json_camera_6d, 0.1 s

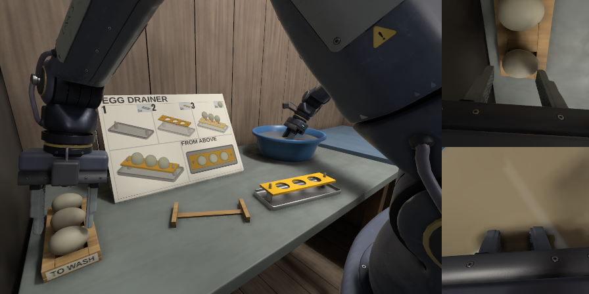R 274 -13 934, -51 84 19, -11 -29 95, 31. L -261 126 355, -14 98 12, 85 6 52, 57. Base. Camera 300, 1 -96 -28
{"right": {"position": [0.274, -0.013, 0.934], "rotation": [-0.854, -0.461, -0.242, -0.115, -0.287, 0.951], "gripper": 0.031}, "left": {"position": [-0.261, 0.126, 0.355], "rotation": [-0.505, -0.172, 0.846, 0.852, 0.057, 0.520], "gripper": 0.057}, "base": [0.000, 0.000, 0.000]}

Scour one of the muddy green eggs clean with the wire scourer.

{"right": {"position": [0.274, -0.013, 0.934], "rotation": [-0.853, -0.462, -0.242, -0.115, -0.287, 0.951], "gripper": 0.030}, "left": {"position": [-0.260, 0.127, 0.355], "rotation": [-0.648, -0.177, 0.740, 0.750, 0.020, 0.661], "gripper": 0.057}, "base": [0.000, 0.000, 0.000]}
